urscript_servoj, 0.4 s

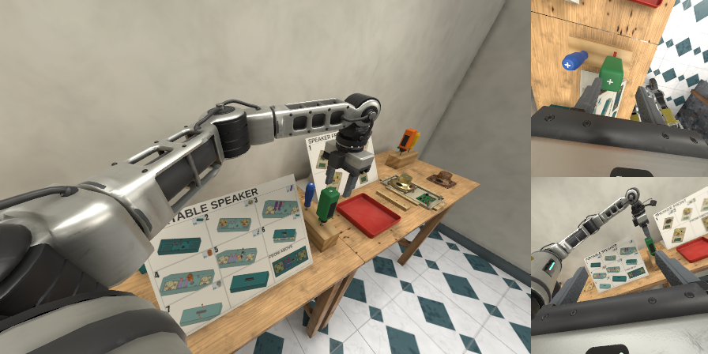R joints -25 40 59 139 -45 73 -26, 264 -242 404, 42 91 -7, 87 -42 -25, 110. L joints 93 18 -88 63 -89 94 17, 559 107 255, 1 0 -100, -47 -88 -1, 56. Torso joints 469. Base. Head 34 34. Camera 113 50 560, 68 47 -56, 57 -83 0
servoj([-0.4386, 0.6927, 1.0262, 2.4196, -0.7788, 1.2784, -0.4536]) # right
rq_move(0) # right
servoj([1.6292, 0.3138, -1.5290, 1.0944, -1.5571, 1.6405, 0.2961]) # left
rq_move(126) # left
set_torso([0.469])
set_base([0.000, 0.000, 0.0000])
set_head([0.6005, 0.5999])

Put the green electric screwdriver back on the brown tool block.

servoj([-0.4384, 0.6944, 1.0254, 2.4213, -0.7801, 1.2761, -0.4519]) # right
servoj([1.6449, 0.2384, -1.5166, 1.1706, -1.5406, 1.6586, 0.4481]) # left
set_base([0.000, 0.000, -0.0004])
set_head([0.6035, 0.6015])
